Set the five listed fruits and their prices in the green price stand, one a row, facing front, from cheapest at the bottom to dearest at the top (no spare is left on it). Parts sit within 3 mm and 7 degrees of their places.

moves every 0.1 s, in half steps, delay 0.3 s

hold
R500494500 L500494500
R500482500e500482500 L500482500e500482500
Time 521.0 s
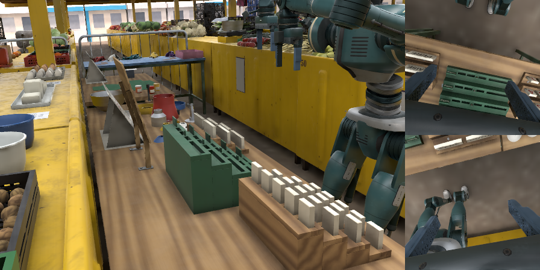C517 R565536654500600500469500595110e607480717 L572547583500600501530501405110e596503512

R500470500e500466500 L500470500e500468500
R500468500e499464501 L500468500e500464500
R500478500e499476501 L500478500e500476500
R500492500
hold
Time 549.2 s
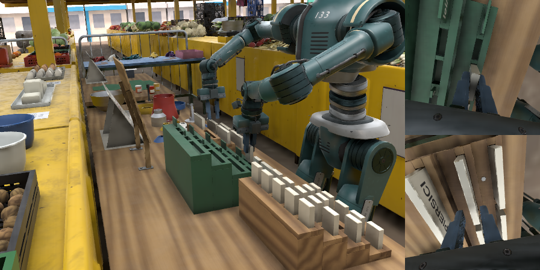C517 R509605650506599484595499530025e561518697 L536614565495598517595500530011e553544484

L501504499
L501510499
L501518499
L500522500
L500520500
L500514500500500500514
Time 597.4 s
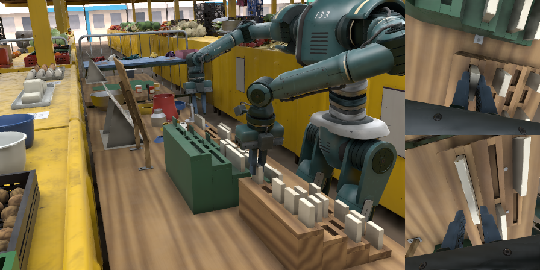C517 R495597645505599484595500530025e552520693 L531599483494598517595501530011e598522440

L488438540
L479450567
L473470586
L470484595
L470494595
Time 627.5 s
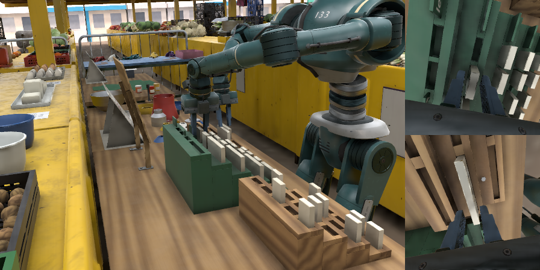C517 R518605618505599484595500530025e545523690 L495590553494598517595500530026e547521487

L538454459
L557482438
L567504426
L572520422
L573526420
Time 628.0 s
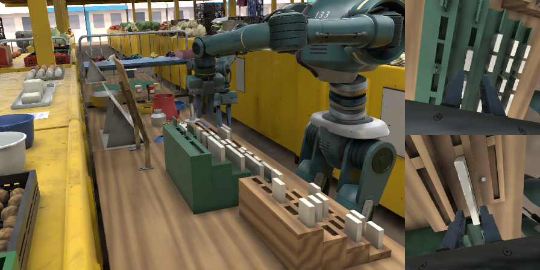C517 R518605618505599484595500530025e545523690 L503576544494598517595500530026e552513475

L572528422
L573528423
L573528423e579504437
L570528423
L570526423
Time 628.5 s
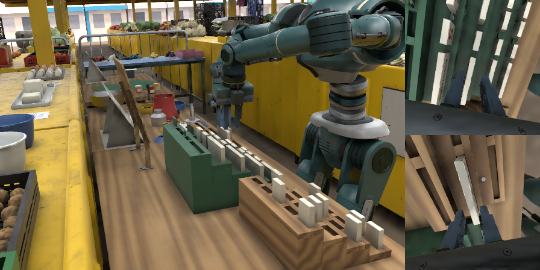C517 R518605618505599484595500530025e545523690 L523582522494598517595501530026e571515454

L573526423
L570526423
L570528423
L570526423
L573526423
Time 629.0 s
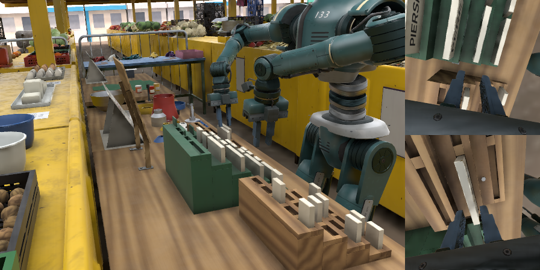C517 R518605618505599484595500530025e545523690 L541589503494598517595501530026e592517442

L573526423
L572526422
L570526423
L570528423
L570528423
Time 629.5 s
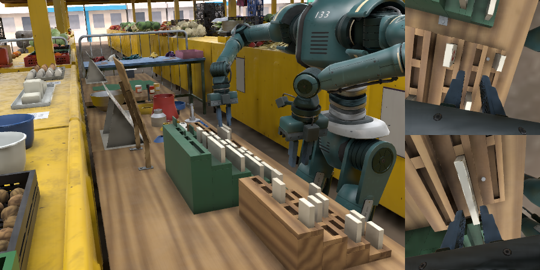C517 R518605618505599484595500530025e545523690 L560596482494598517595501530026e623519437

L570530426e575498528
L562538432e556500524
L553546442e533500517
L534542463e510498507
L515532484e494502500
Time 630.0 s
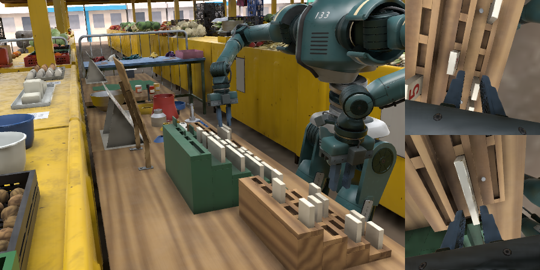C517 R519605618505599484595500530025e546523690 L581606459494598517595501530026e651518443

L504516496
hold
L500500500
hold
L499504499
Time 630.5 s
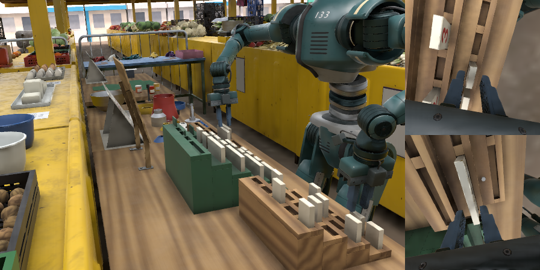C517 R518605618505599484595500530025e545523690 L585613454494598517595501530026e653518444

L497522500500498500500
L497542500500498500494
L500542500
L500530500
L500516500
hold
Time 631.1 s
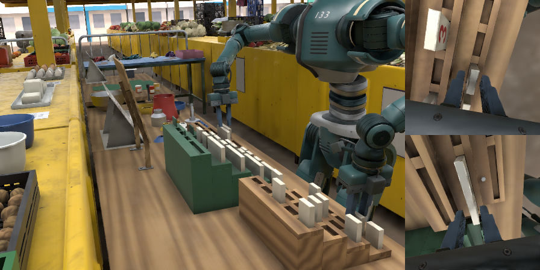C517 R518605618505599484595500530025e545523690 L585620454494598517595501531020e647519442

hold
L500500500500500500480
hold
hold
hold
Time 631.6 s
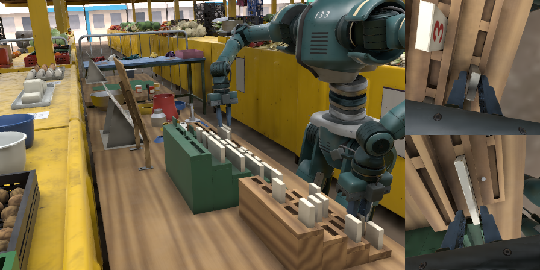C517 R518605618505599484595500530025e545523690 L585622454493598517595501531012e646519441

L500498500
L500486500
L499468501
L497442503
L493420507
L477418525
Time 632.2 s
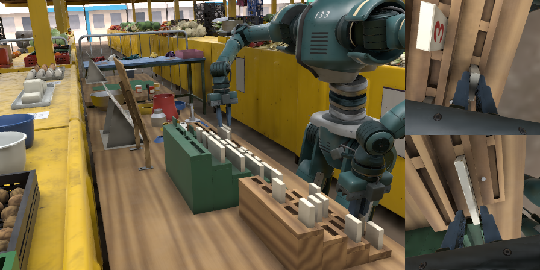C517 R518605618505599484595500530025e545523690 L585620454493598517595501531011e648519442

L460426547
L443444565
L434460575
L431470578
L430472580
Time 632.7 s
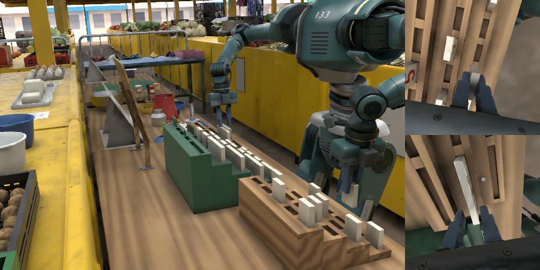C517 R518605618505599484595500530025e545523690 L579600461493598516595501531011e650518443

L430474582
L430474582e385496487
L430476580e381490497
L431476578
L431476581
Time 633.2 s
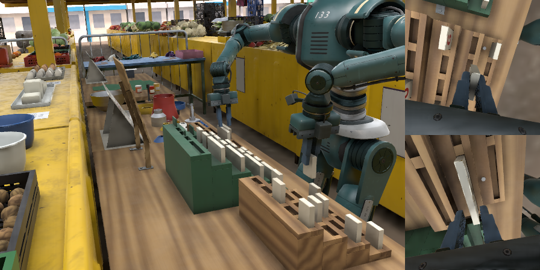C517 R518605618505599485595500530025e545523690 L560592483494598517595500531011e622519436

L431474581
L430474580
L430474580
L431474581e402482551
L431474581
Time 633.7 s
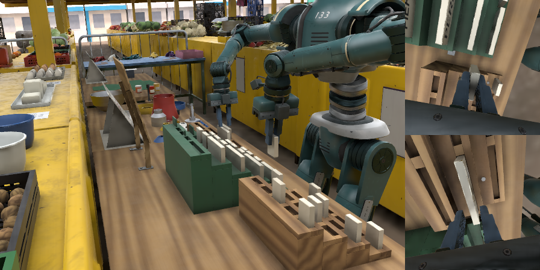C517 R518605618505599484595500530025e545523690 L541585506495598517595500531011e590517442

L430476580
L431476581
L433474579
L430474580
L430474580
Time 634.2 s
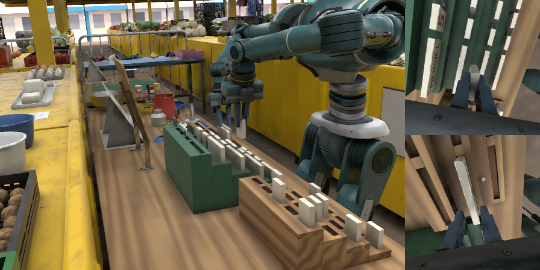C517 R518605618505599484595500530025e545523690 L522578528495598517595500531011e565514459

L431476581500500500500
L431480581
L431488578501500501500
L442510566
L458536549
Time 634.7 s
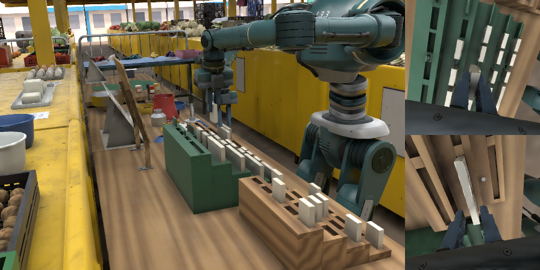C517 R518605618505599485595500530025e545523690 L505571548495598517595499531011e551512478

L477562525
L490578508
L499566499
L501542499
L501520499
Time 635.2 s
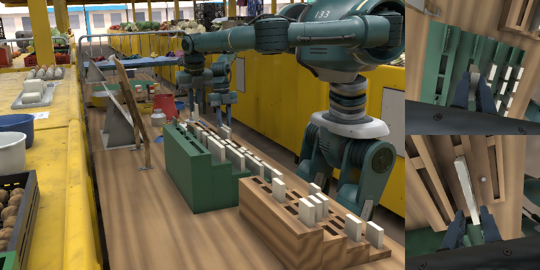C517 R518605618505599484595500530025e545523690 L492577564496598518595499531011e544517498

hold
hold
R500508500 L500506497500502500500
R500518500 L501512499
R500530500 L501520499
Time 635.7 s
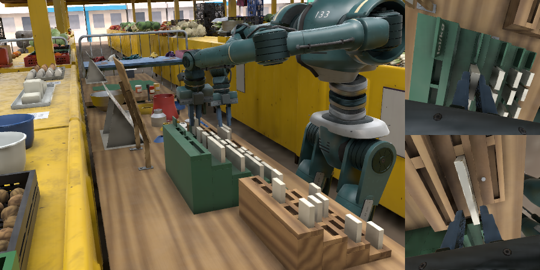C517 R518605618505599484595500530025e545523690 L491587564495598518595499531011e544523499

R501538501499502499495 L500522500
R500532500 L500520500
R501522499 L500516500
R500512500
hold
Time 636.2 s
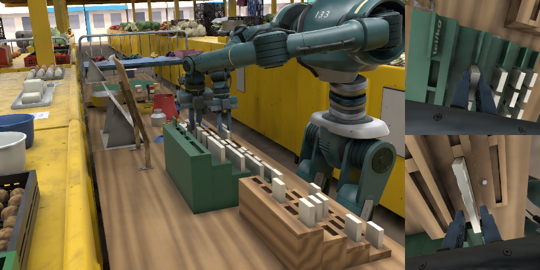C517 R518612618506599484596499529020e543525688 L492592564495598518595499530011e544525499

hold
R500500500501500501480 L500500500500500500514
hold
hold
hold
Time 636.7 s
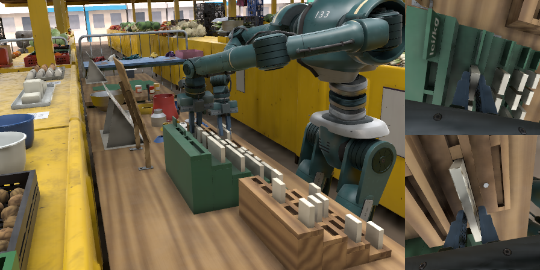C517 R518615618505599484596500529017e543526688 L492593564495598518595499530012e544526499

L500498500
L500488500
R500498500 L500472500
R500486500 L499448499
R500470500 L501432496
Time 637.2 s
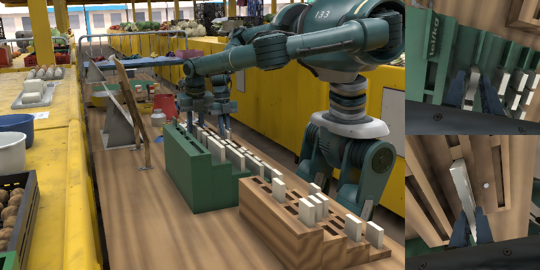C517 R518615618505599484596500529011e543526688 L492592564495598518595499530025e544525499

R498444496 L515434481
R497424486e509490505 L528448463e512462451
R491422462e483486489 L540472442e525472428
R487432437e453488471 L550498424
R482448416e431494451 L556514415
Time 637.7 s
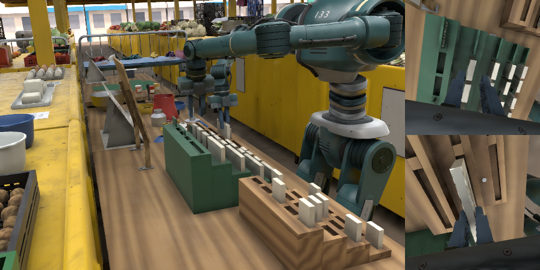C517 R518605617505599484596500529011e545524689 L494578561495598518595500530025e544518495

R479462405e421500433 L557522417
R477468401e420496421 L557526420
R479472402e428496418 L557526420
R479474402499500499500e437496415 L559524418
R478474399e444496411 L557524420
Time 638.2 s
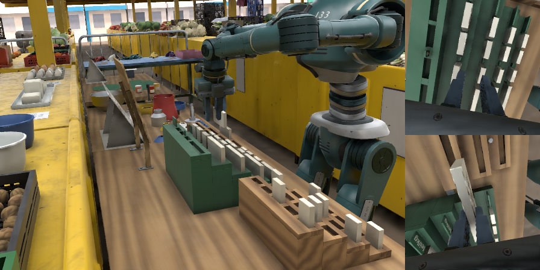C517 R513589594505599484596500529011e527521675 L509579538494598518595500530025e557515468

R477474398e451492409 L557524420499500499500
R479476402 L557524420
R477474401 L557524420
R478472399 L556524418
R478472399 L556524418
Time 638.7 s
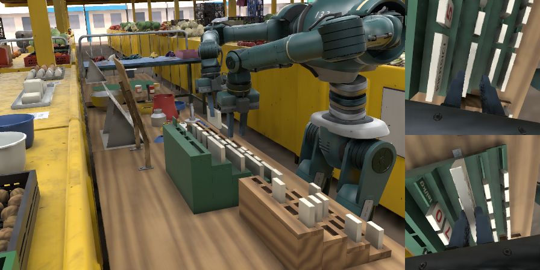C517 R508582566506599484596499529011e512520649 L525586515494598517595500530025e576517450

R477474401 L557524420
R477474401 L553528427
R477474401 L545528439
R477474401 L529524456
R477476401 L517520475
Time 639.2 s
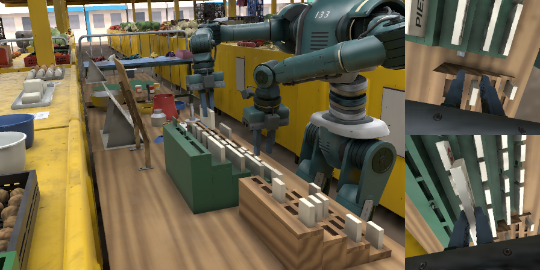C517 R502574538507598484596498530011e508518622 L540593493494598517595500530025e601520439

R477482401 L507512490
R477496406
R481520426 L500500500
R488542454 L500500500
R492544479
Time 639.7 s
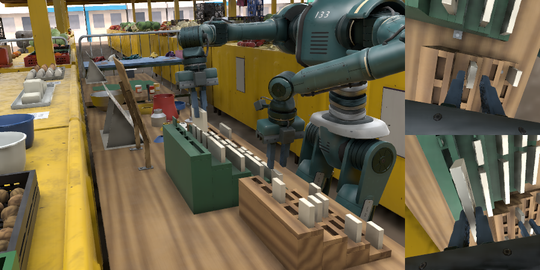C517 R496570511508598484595497530011e514516592 L545597487495598517595500530025e607521437

R496534496
R499518501
R499506501
hold
hold
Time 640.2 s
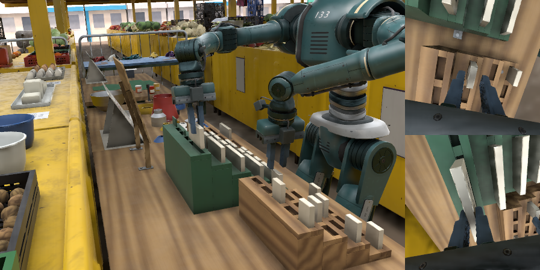C517 R495578505507598483596498530011e519521584 L545597487495598517595500530025e607521437

R500504503500498500500 L500504500
R500508503 L500508500
R500510503 L500516500
R499512501 L501524501e494502500
R500516500 L501530501e490504502
R500518500 L500530500500500500495e489508503
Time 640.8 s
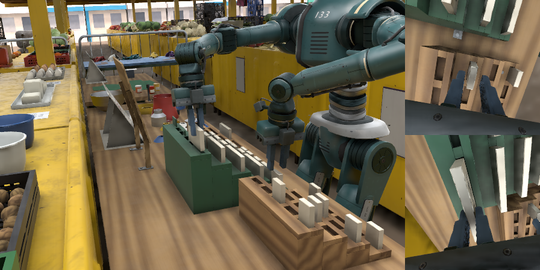C517 R495580505507598483595498530011e518522584 L545599487495598517595500530025e607522438

R500516500 L500526500e493508502
R500512500 L500518500
hold
L500502500
R500502500
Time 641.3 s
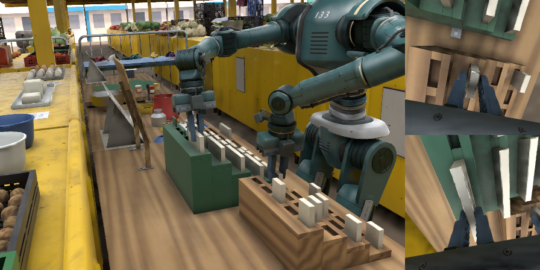C517 R495584505507598483595498530011e519524584 L545606487495598517595500530020e605523438

R500502500500500500514 L500500500500500500480
hold
hold
L500500500
hold
hold
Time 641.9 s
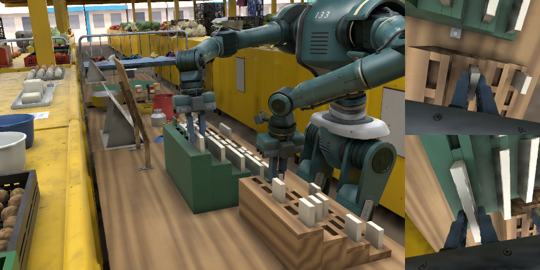C517 R495585505507598484595499530025e519524584 L545607487495598517595500530011e605523438

R500492500500500500540
R500478500500500500540
R500456500500500500540
R500430503
R504424517 L500492500
R509436541 L500480500
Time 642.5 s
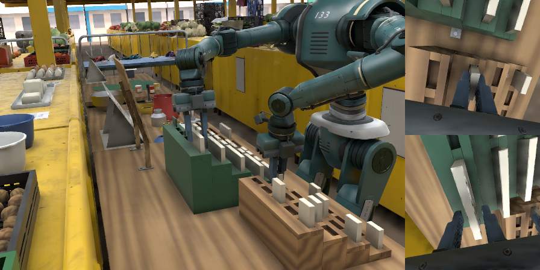C517 R495582505507598484595498530035e519523584 L545607487495598517595500530011e605523438

R513462569 L494458503
R518490593 L486434512
R523510605 L471422523
R525520609 L451426539500500500500
R525524606 L433438550
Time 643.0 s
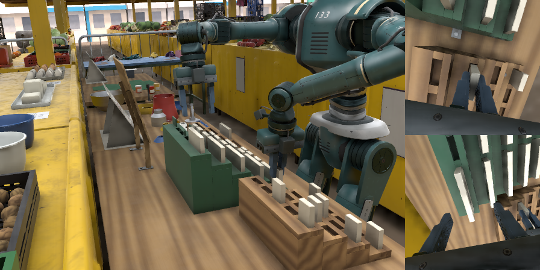C517 R497566516506598484595499531066e511514602 L544600487494598517595500530011e606521438

R525526606e498504606 L426450557e414474529
R523526608e505504607 L423456560
R523524608e512510608 L422458562
R525526606e520510605 L421460560
R523526605 L422460559
